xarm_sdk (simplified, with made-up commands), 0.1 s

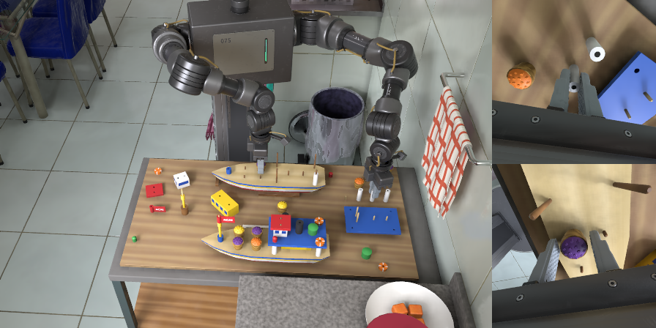R 434 8 79, 1 1 -100, 98 -22 0, 42. L 597 360 51, 0 0 -100, 100 9 0, 13. Base. Camera 1683 -233 1328, -71 11 -70, 16 99 -1
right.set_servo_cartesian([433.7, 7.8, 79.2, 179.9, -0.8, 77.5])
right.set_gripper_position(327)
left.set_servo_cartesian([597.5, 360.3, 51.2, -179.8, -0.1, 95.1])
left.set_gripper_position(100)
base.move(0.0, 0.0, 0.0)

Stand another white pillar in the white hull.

right.set_servo_cartesian([433.8, 7.5, 85.5, 179.9, -0.9, 77.5])
right.set_gripper_position(366)
left.set_servo_cartesian([597.7, 360.4, 56.9, -179.8, -0.1, 94.8])
left.set_gripper_position(0)
